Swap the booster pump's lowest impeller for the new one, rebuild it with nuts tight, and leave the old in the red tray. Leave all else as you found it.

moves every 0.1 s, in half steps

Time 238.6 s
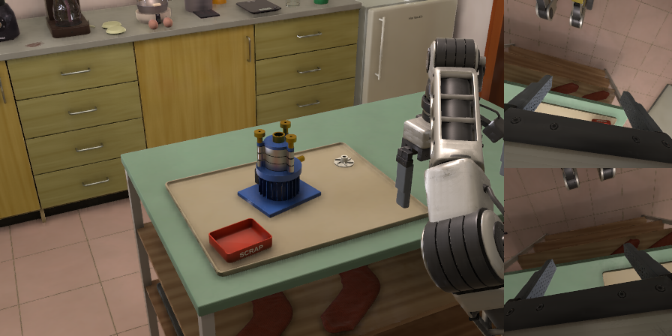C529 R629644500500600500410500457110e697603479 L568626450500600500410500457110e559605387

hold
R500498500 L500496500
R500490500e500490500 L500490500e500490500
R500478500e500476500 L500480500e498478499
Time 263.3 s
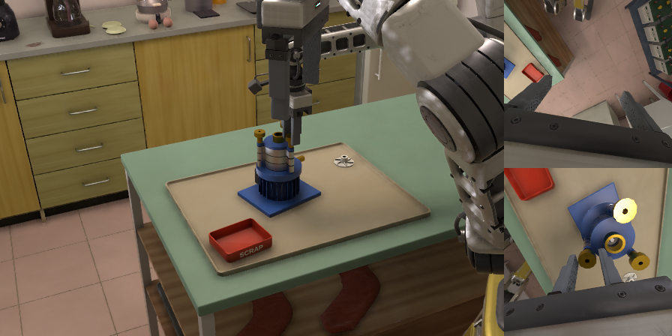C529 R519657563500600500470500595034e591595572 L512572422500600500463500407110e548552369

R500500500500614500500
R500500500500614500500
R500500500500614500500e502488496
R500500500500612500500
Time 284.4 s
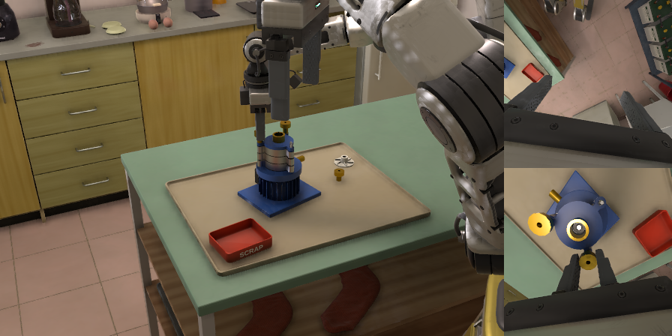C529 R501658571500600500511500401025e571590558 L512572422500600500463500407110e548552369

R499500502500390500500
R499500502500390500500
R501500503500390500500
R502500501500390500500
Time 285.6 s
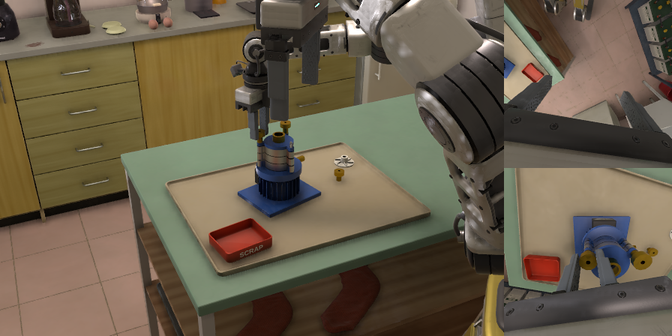C529 R501658571500600500556500583025e572598562 L512572422500600500463500407110e548552369

R504500500498390499500
R506500501498390499500
R505500503500392500500
R505500503500392500500e501500503
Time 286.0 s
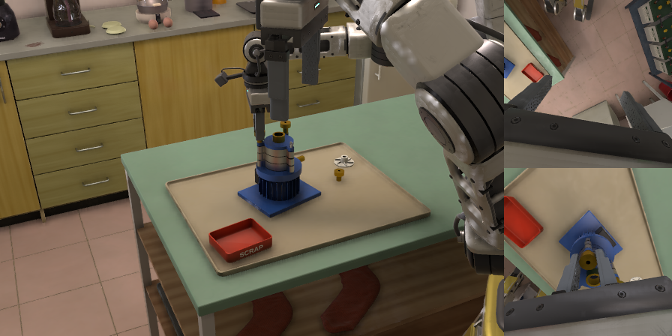C529 R500658571500600500480500598025e573599562 L512572422500600500463500407110e548552369

R505500503500390500500
R505500503501390498500
R504500505501390498500
R504500505501390498500
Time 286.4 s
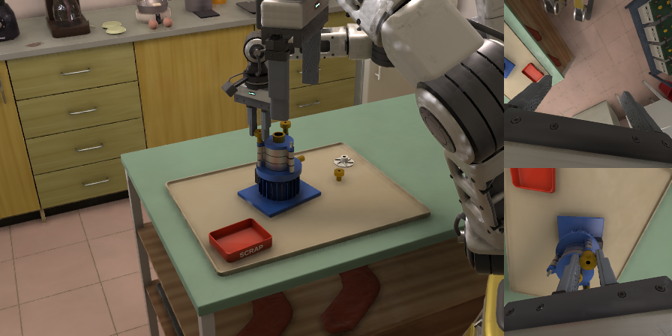C529 R501658571499600500421500561025e573600563 L512572422500600500463500407110e548552369

R504500505501390498500
R503500506501392498500
R503500506500392500500
R503500506502390501500e501498503
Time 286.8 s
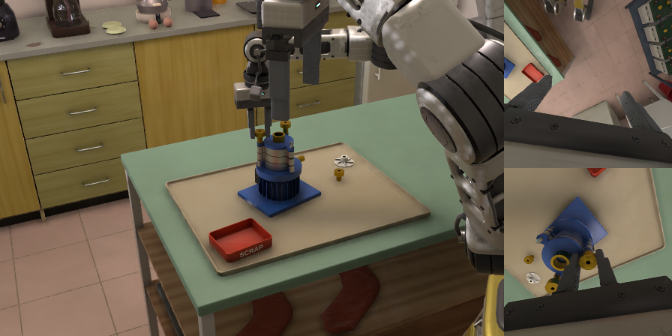C529 R501657571500600499401500485025e573602563 L512572422500600500463500407110e548552369

R502500505502390501500
R502500505502390501500
R502500505502390501500
R500500504502398501500
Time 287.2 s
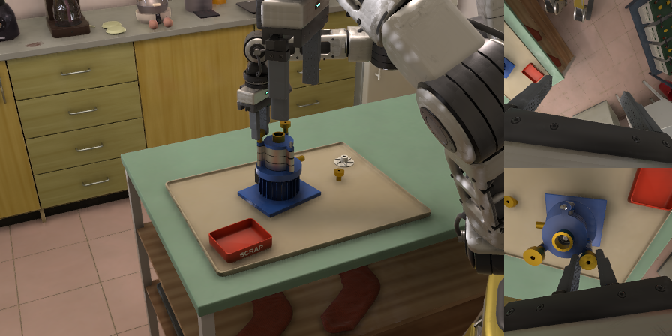C529 R501657571500600500451500413025e573602563 L512572422500600500463500407110e548552369

R500500504500436500500
R500500504500476500500
hold
hold
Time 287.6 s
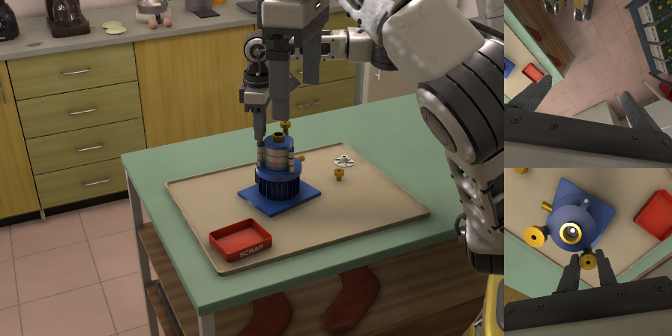C529 R501657571500600500479500402025e573602563 L512572422500600500463500407110e548552369

R500500500500500500500
hold
hold
hold
R499500502500546500510
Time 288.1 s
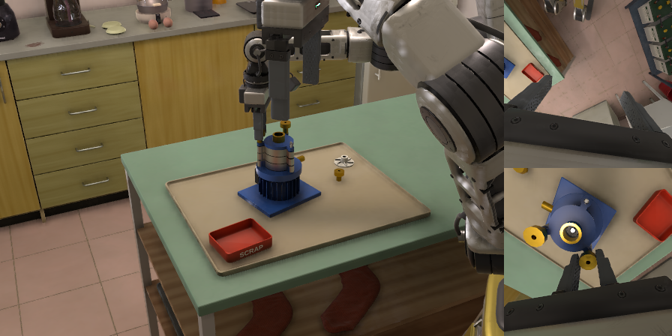C529 R501657571500600500479500402025e573602563 L512572422500600500463500407110e548552369

R500500504500590500508
R499500502500606500500
R500498500500606500500
R500498500500606500500
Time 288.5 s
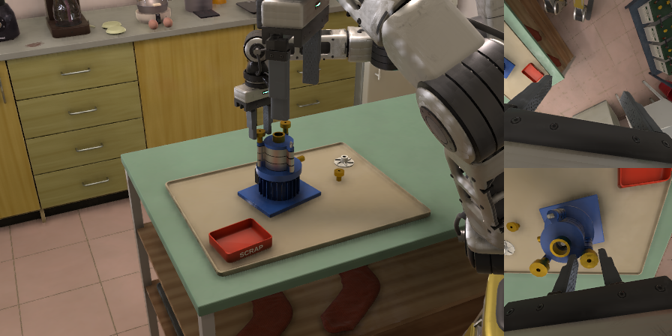C529 R501657571500600499415500448033e573602563 L512572422500600500463500407110e548552369

R500500500500606500500
R500502500500606500500
R500500500500606500500
R500500500500608500500e501488498
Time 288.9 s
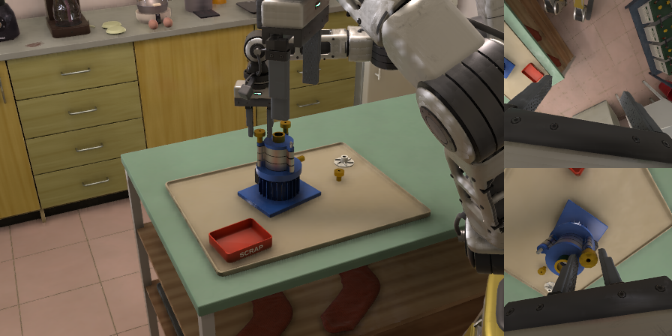C529 R501657572500600499403500523033e573602563 L512572422500600500463500407110e548552369

R500500500500608500500
R501500498500606500500
R498500499500606500500
R500498500500606500500
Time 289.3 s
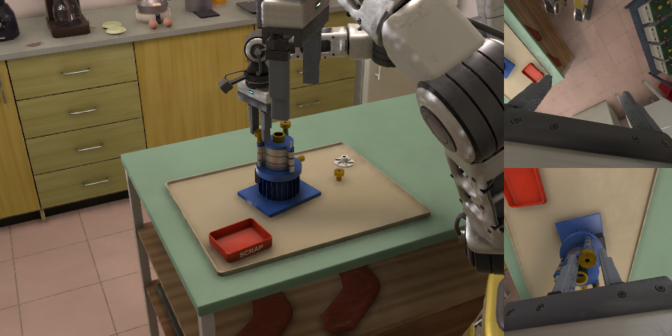C529 R501657571500600500448500585033e573600563 L512572422500600500463500407110e548552369

R500500500500606500500
R500500500500608500500
R500500500500608500500
R500500500500606500500
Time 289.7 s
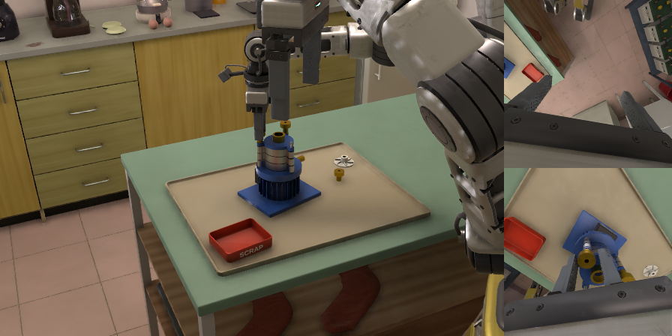C529 R501657571500600500523500597033e573599563 L512572422500600500463500407110e548552369

R500500500500606500500
R500500500498606499500e496490495
R500500500498606499500
R500500500500606500500
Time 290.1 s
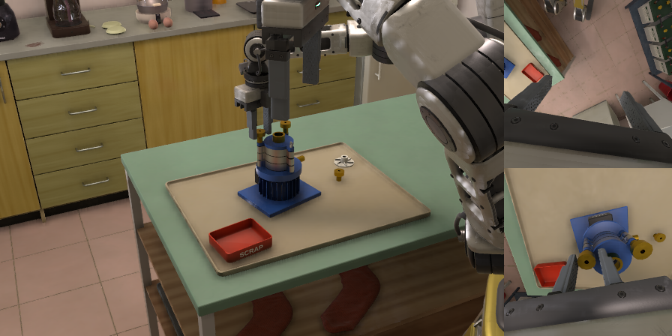C529 R501657571500600499585500553033e573598562 L512572422500600500463500407110e548552369

R500500500501608498500
R500500500501608498500
R498500499500606500500
R500500500500606500500
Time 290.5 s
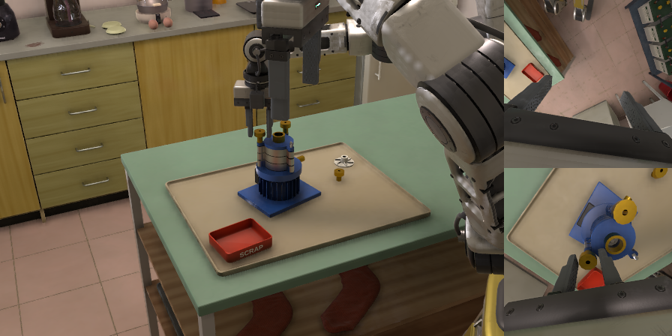C529 R501657571500600500597500477033e572597562 L512572422500600500463500407110e548552369

R502500501500606500500
R500500500500606500500
R500500500500608500500e498488495
R500500500500608500500
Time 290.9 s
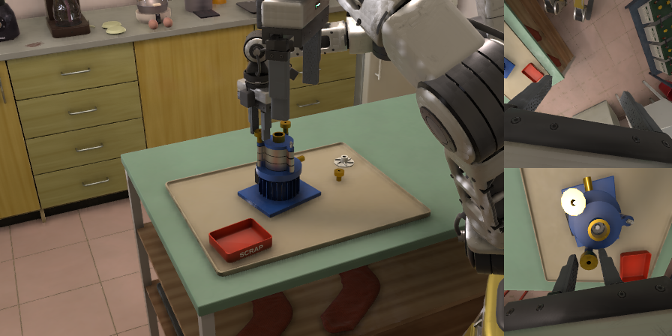C529 R501657571500600500560500420033e572595561 L512572422500600500463500407110e548552369

R500498500500600500500
R500500500500568500500
R500500500500526500487
R501500498500468500500
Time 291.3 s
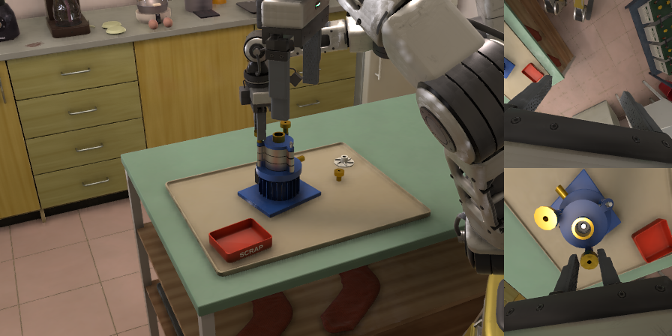C529 R501657571500600500518500402025e572594561 L512572422500600500463500407110e548552370

R500500500500420500500
R499500502500396500500
R499500502500392500500
R500500500500392500494
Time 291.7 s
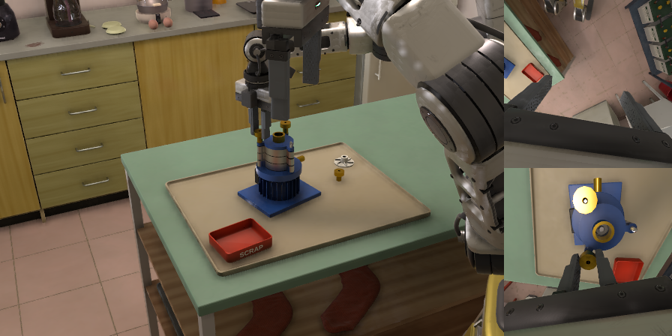C529 R501657571500600500580500439024e572596561 L512572422500600500463500407110e548552370

R500500500500394500500
R500500500500394500500
R500500500500392500500
R503500499500392500500
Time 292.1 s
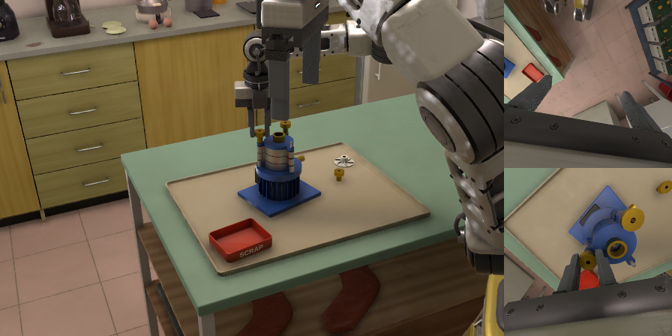C529 R501657571500600500599500514024e572598562 L512572422500600500463500407110e548552370

R503500499500394500500e501502503
R503500499500394500500
R503500499500392500500
R504500500500392500500
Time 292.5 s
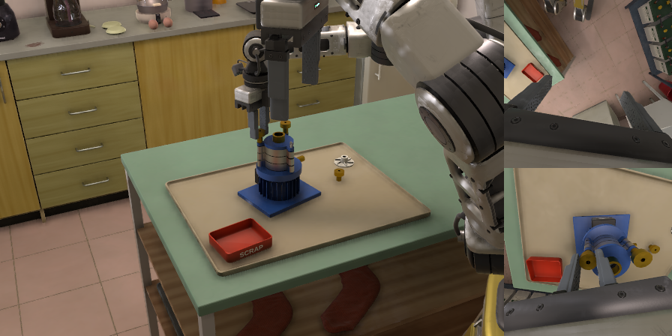C529 R501657571500600500560500580024e572599562 L512572422500600500463500407110e548552369

R504500500500394500500
R504500500500394500500
R506500501500394500500
R505500503500392500500e504498502
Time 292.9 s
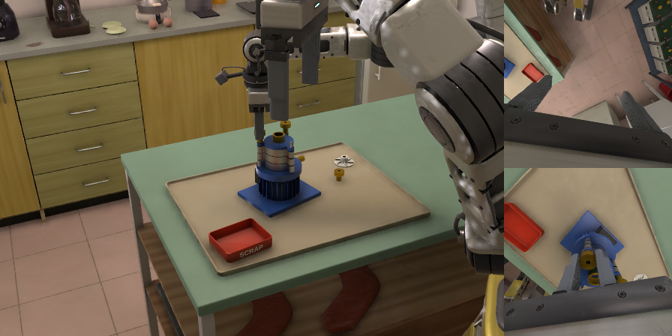C529 R500657571500600500486500599024e572600563 L512572422500600500463500407110e548552369

R505500503500392500500
R505500503500394500500
R505500503500394500500
R504500505500394500500
